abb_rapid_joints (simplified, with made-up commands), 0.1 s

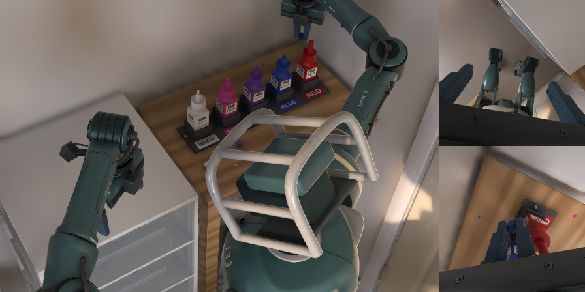R joints 28 109 -29 70 -82 93 -125, 277 -711 140, 0 -14 -99, -99 -11 1, 13. L joints 137 24 -97 98 -46 97 -106, 348 58 274, 0 0 -100, 0 -100 0, 110. Torso joints 265. Base. Camera -120 653 1336, 27 -59 -77, -89 -45 3
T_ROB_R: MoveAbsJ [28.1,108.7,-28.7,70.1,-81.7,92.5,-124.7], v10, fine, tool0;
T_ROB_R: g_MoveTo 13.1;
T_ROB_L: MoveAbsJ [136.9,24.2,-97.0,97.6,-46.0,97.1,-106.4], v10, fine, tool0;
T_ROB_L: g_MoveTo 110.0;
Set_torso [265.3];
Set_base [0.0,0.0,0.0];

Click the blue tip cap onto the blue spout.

T_ROB_R: MoveAbsJ [31.9,113.1,-28.3,80.2,-78.1,95.1,-124.5], v500, fine, tool0;
T_ROB_R: g_MoveTo 0.2;
